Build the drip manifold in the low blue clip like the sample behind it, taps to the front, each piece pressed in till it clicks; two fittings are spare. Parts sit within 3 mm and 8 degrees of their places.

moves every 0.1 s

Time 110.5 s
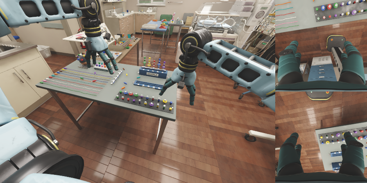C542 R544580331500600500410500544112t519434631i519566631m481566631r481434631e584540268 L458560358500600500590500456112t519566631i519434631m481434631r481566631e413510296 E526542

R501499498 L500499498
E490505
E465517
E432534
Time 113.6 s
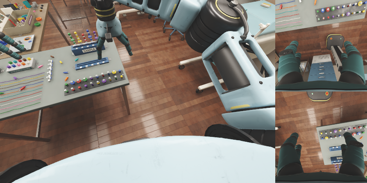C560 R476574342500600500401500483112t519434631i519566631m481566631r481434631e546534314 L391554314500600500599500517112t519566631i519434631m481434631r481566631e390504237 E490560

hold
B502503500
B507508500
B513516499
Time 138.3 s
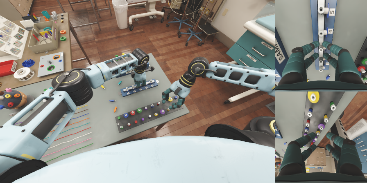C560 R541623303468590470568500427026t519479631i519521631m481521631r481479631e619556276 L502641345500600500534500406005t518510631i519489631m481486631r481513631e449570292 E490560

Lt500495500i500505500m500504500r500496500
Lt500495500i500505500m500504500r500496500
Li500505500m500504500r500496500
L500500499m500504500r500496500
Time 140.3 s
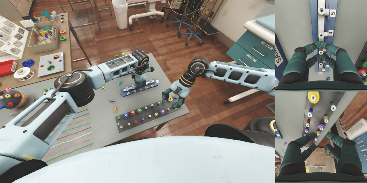C560 R541623304468590470568500427026t519479631i519521631m481521631r481479631e619557276 L503642345501600500535500406000t518504630i519494631m481495630r481506631e450571292 E490560

L499486498
L499488497
hold
hold
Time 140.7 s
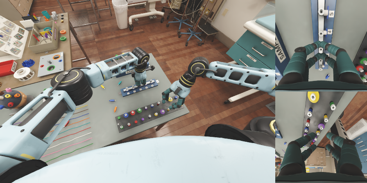C560 R541623303468590470568500427026t519479631i519521631m481521631r481479631e619556276 L503639345500600500535500406000t518504630i519494631m481495630r481506630e449569293 E490560

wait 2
Lt500492497i500515494m500509496r500489495
Lt500498499i500506497m500501499r500497498
Li500506497
Li500506497r500498499
Lt500497499
Li500506497
hold
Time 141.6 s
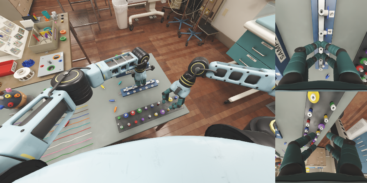C560 R541623303468590470568500427026t519479631i519521631m481521631r481479631e619556276 L503639345500600500535500406000t518506631i519493631m481493630r481507630e449569292 E490560

R499496500 L499494499t500501500i500502499m500499500r500500499
R498489501 L499484499t500515502i500487501m500487502r500513502
R492484501 L498470499t500529501i500472501m500473502r500527502
R482483499 L495454498t500530499i500469499m500471500r500530500
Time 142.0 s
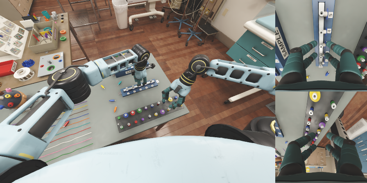C560 R540620304468590470568500427026t519479631i519521631m481521631r481479631e619556276 L503634345501600500535500406033t518526633i519477633m481477632r481523632e447567293 E490560

R468489494e488505522 L490444495m500479499
R455500488e481510531 L482440490r500511499
R448512481 L472442483t500502500
R448523476 L463447478i500499500m500499500r500501500
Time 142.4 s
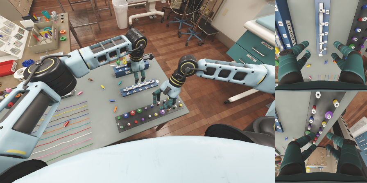C560 R526621300469590470568499427026t519479631i519521631m481521631r481479631e614559284 L497615342501600501535501406062t518539631i519461631m481462631r481538631e438560295 E490560

R454530473500500501500 L456453473
R464536473 L451459469
R476537475 L448465466t500499500i500501500
R487535479 L446471465
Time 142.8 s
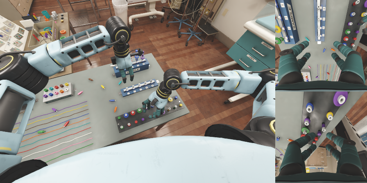C560 R516632293468590470568500427026t519479631i519521631m481521631r481479631e607566292 L482602333501600501535501406061t518539631i519461631m481462631r481538631e420555292 E490560

R494528484 L445475464
R498521488 L443479463
R500513492 L442482462
L442484461
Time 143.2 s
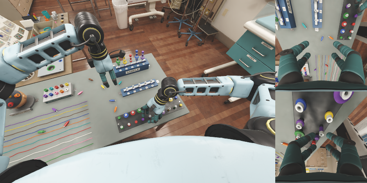C560 R515639289468590470568500427026t519479631i519521631m481521631r481479631e605570292 L464595322501600502535501406061t518538631i519461631m481462631r481538631e401553284 E490560

L442487461
R500501499 L442489461
L442491461
L442492461
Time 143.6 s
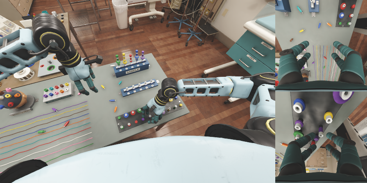C560 R515639289468590470568500427026t519479631i519521631m481521631r481479631e606571291 L446591310501600501535501406061t518538631i519461631m481462631r481538631e386552269 E490560

L442493460
L442494459
L445496459
L450497458
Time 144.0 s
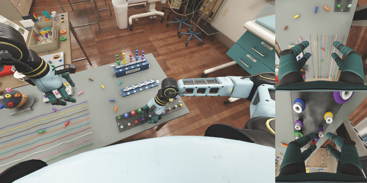C560 R515639289468590470568500427026t519479631i519521631m481521631r481479631e606571292 L428590298501600501535501406061t518538631i519461631m481462631r481538631e375550247 E490560

L457498460
L464498465
L472499472
L479499480
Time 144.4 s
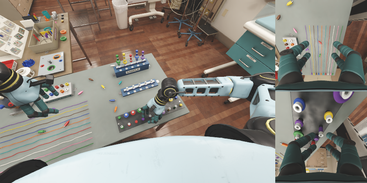C560 R515639289468590470568500427026t519479631i519521631m481521631r481479631e606571292 L416589287501600501535501406061t518538631i519461631m481462631r481538631e372548227 E490560

L486500487
hold
hold
hold
hold
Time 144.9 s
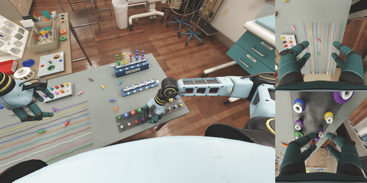C560 R515639289468590470568500427026t519479631i519521631m481521631r481479631e606571292 L414589285500600500535500406061t518538631i519461631m481462631r481538631e373547221 E490560

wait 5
L502499499
hold
hold
hold
hold
R500501499t500505500i500496500m500496500r500504500
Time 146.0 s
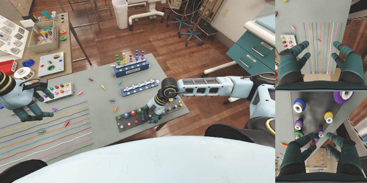C560 R515639289468590470568500427026t519479631i519521631m481521631r481479631e606571292 L414589285500600500535500406061t518538631i519461631m481462631r481538631e373547222 E490560

R500502500
Rt500505500i500496500m500496500r500504500
Rt500505500i500496500m500496500r500504500
Rt500505500i500496500m500496500r500504500
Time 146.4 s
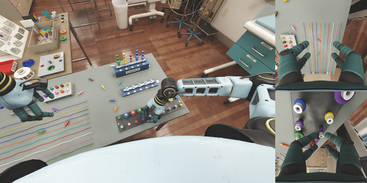C560 R515640290468590470568500427016t519485631i519517631m481517631r481483631e605571292 L414589285500600500535500406061t518538631i519461631m481462631r481538631e373547222 E490560

R501500499t500505500i500496500m500496500r500504500
Rt500505500i500496500m500496500r500504500
Rt500505500i500496500m500496500r500504500
Rt500500499i500501500m500496500r500504500
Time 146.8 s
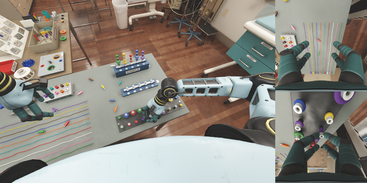C560 R515640290468590470568500427008t519490632i519514631m481512631r481488631e605571292 L414589285500600500535500406061t518538631i519461631m481462631r481538631e373547222 E490560

Rt500499499m500496500r500504500
Rm500496500r500504500
Rm500496500r500504500
Rm500496500r500504500
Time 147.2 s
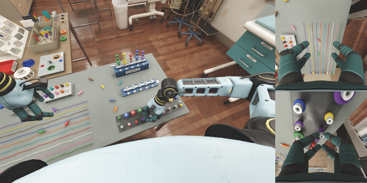C560 R515640290468590470568500427010t519489631i519515631m481507631r481493631e605571292 L414589285500600500535500406061t518538631i519461631m481462631r481538631e373547222 E490560

R500499499t500505498i500490497m500492497r500508497
R500498499t500516492i500474487m500477486r500523486
R500496499t500525485i500463475m500466473r500534473
R500489500t500526484i500462473m500464470r500536470
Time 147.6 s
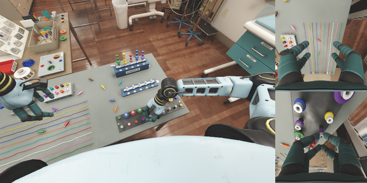C560 R515639289468590470568500427004t519491629i519512630m481505630r481495630e605571292 L414589285500600500535500406061t518538631i519461631m481462631r481538631e373547222 E490560

R500482502m500465471r500535471
R501475505500499500500
R504473508500497500500
R516473512500494500500
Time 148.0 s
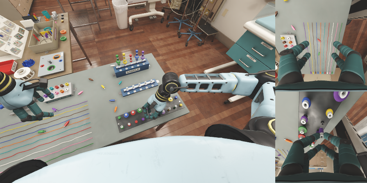C560 R516632292468590470569500428004t519492629i519512630m481505630r481495630e606568292 L414589285500600500535500406061t518538631i519461631m481462631r481538631e373547222 E490560

R529477514500491500500
R540484514500488500500
R545493511499488500500
R542502507499488500500
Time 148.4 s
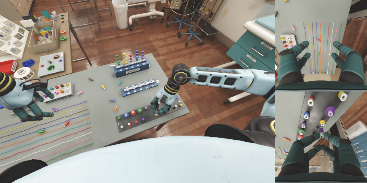C560 R528627296472590466577500437004t519492629i519512630m481505630r481495630e612563287 L414589285500600500535500406061t518538631i519461631m481462631r481538631e373547222 E490560

R535508503500490500500
R524511500500493500500
R513511498500495500500
R505508498 L500500499
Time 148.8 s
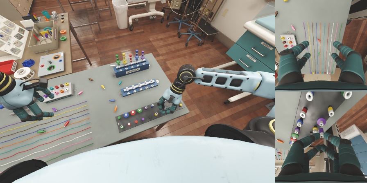C560 R535630296474590464582500443004t519492629i519512630m481505630r481495630e615561283 L414589285500600500535500406061t518538631i519461631m481462631r481538631e372547222 E490560

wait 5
R501500499
hold
hold
Rt500524486i500462472
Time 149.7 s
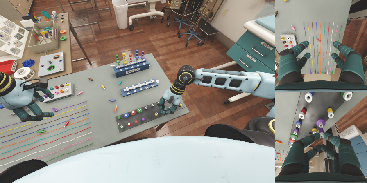C560 R535631296475590464583500444004t519491629i519512630m481505630r481495630e615562283 L414589285500600500535500406061t518538631i519461631m481462631r481538631e373547222 E490560

hold
hold
R499501500499500497500
R498503501498500495500
R497504501498500495500
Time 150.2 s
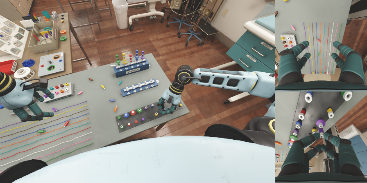C560 R535632296478590462583497444004t519491629i519512630m481505630r481495630e614562284 L414589285500600500535500406061t518538631i519461631m481462631r481538631e372547222 E490560

R499505500
R499506499
R501507498e497501503
R500508498e498500503
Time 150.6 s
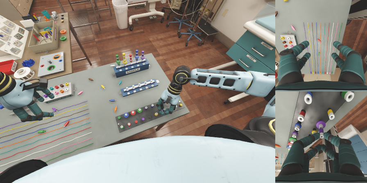C560 R535634296480590462582495444004t519491629i519512630m481505630r481495630e613563286 L414589285500600500535500406061t518538631i519461631m481462631r481538631e373547222 E490560

R500510499
R500512499
R500513499
R501511499
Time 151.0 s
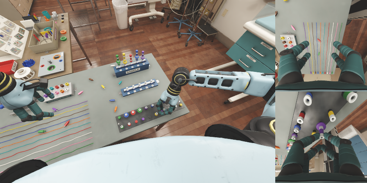C560 R535636297480590462582495444004t518492629i519512630m481505630r481495630e612564287 L414589285500600500535500406061t518538631i519461631m481462631r481538631e373547222 E490560

R501508499
R501503499
R501499499
R501498499
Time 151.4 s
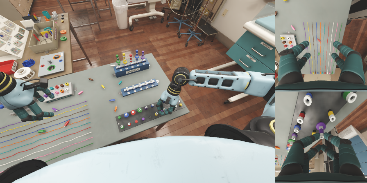C560 R535635297480590462582495444004t518492629i519512630m481505630r481495630e612564287 L414589285500600500535500406061t518538631i519461631m481462631r481538631e373547222 E490560

hold
hold
hold
hold
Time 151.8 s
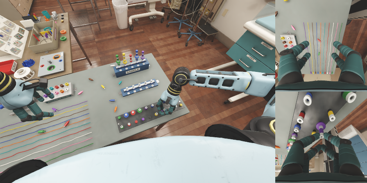C560 R535635296479590462582495444004t518492629i519512630m481505630r481495630e613563286 L414589285500600500535500406061t518538631i519461631m481462631r481538631e373547222 E490560

hold
hold
hold
R501498500
R501494500
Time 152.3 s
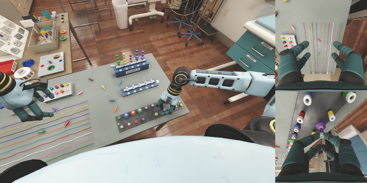C560 R535635296479590462582495444004t519491629i519512630m481505630r481495630e613563286 L414589285500600500535500406061t518538631i519461631m481462631r481538631e373547222 E490560

R500485499
R500477500
R498472507499499500500
R496472518500497500500
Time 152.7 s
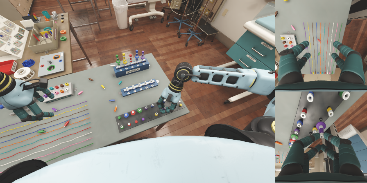C560 R535628298480590461583495444004t519491629i519512630m481505630r481495630e613562286 L414589285500600500535500406061t518538631i519461631m481462631r481538631e372547222 E490560

R492476534499495500500
R488480549500494500500
R485485560500493500500t500525485i500463473
R483488565500493500500e461501538
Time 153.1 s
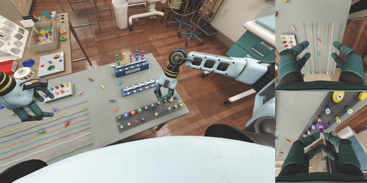C560 R531622313482590459586494450004t519492629i519512630m481505630r481495630e607562294 L414589285500600500535500406061t518538631i519461631m481462631r481538631e373547222 E490560

R483492567500493500500
R484495567501494500500
R484498565501494500500
R485501562501494500500
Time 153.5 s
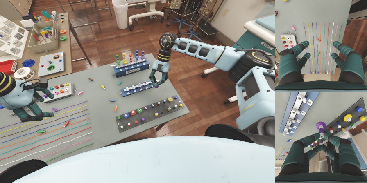C560 R526620335485589458590494456004t519492629i519512630m481505630r481495630e592562305 L414589285500600500535500406061t518538631i519461631m481462631r481538631e373547221 E490560

R487504553501494500500
R490507544502494500500
R493509529
R497511517502497500500
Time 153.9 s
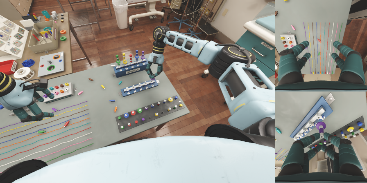C560 R523622348488589457592494462004t519492629i519512630m481505630r481495630e577563312 L414589284500600500535500406061t518538631i519461631m481462631r481538631e373547221 E490560

hold
R501505502
hold
hold
hold
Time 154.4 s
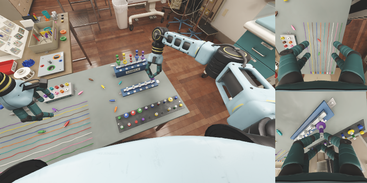C560 R522624350488590458593495463004t519492629i519512630m481505630r481495630e575564313 L414589285500600500535500406061t518538631i519461631m481462631r481538631e373547221 E490560

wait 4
R502500499
hold
hold
hold
R500501499
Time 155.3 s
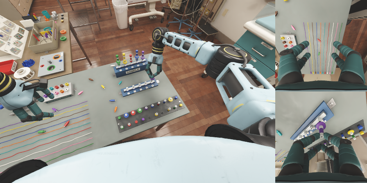C560 R523624350488590458593495463004t519492629i519512630m481505630r481495630e575564312 L414589285500600500535500406061t518538631i519461631m481462631r481538631e373547221 E490560

R500503499500500501500
R500505499i501463474
R501506499i501463474
R501506499i501463474
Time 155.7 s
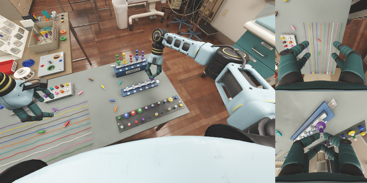C560 R522626350487590458593495463004t519492629i519512630m481505630r481495630e575564312 L414589285500600500535500406061t518538631i519461631m481462631r481538631e373547221 E490560

R501507499i501463473
R501508499i501463473
R501509499i501463473
R501510499i501463473
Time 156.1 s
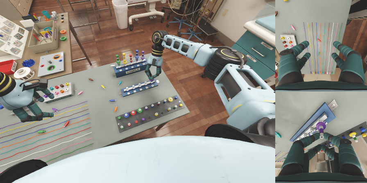C560 R522628350487590458593495462004t518492629i519512630m481505630r481495630e574565312 L414589285500600500535500406061t518538631i519461631m481462631r481538631e373547221 E490560

R501511498i501463473
R501511498i501463473
R501509499
R502505499
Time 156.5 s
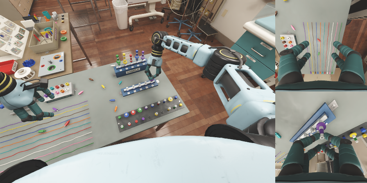C560 R522629351488590459593495462004t518492629i519512630m481505630r481495630e574566314 L414590285500600500535500406061t518538631i519461631m481462631r481538631e373547223 E490560

R502500500
R502500499
R502500499
hold
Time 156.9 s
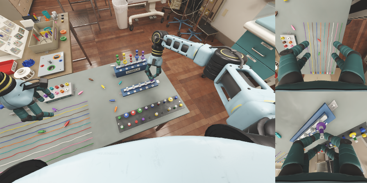C560 R522628350488590458593495462004t518492629i519512630m481505630r481495630e574565313 L414589285500600500535500406061t518538631i519461631m481462631r481538631e373547222 E490560

hold
hold
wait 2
R501504499
R501508498
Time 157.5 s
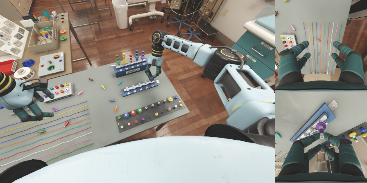C560 R522628350487590458593495462004t518492629i519512630m481505630r481495630e574565313 L414589285500600500535500406061t518538631i519461631m481462631r481538631e373547222 E490560

R501511498
R501513498
R502513498
hold
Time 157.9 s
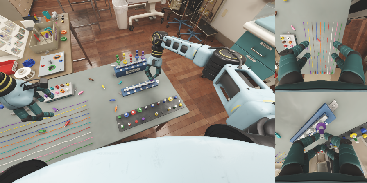C560 R522629351488590459593496462004t518492628i519512630m481505630r481495630e574566314 L414589285500600500535500406061t518538631i519461631m481462631r481538631e373547223 E490560

R502512499
R502511498
R502507499
R502504499
R502501499
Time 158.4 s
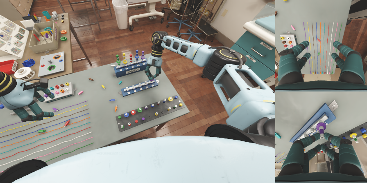C560 R522629351488590459593495462004t518492628i519512630m481505630r481495630e574566313 L414589285500600500535500406061t518538631i519461631m481462631r481538631e373547223 E490560

R502499499
R502499499
R502499499
hold
hold
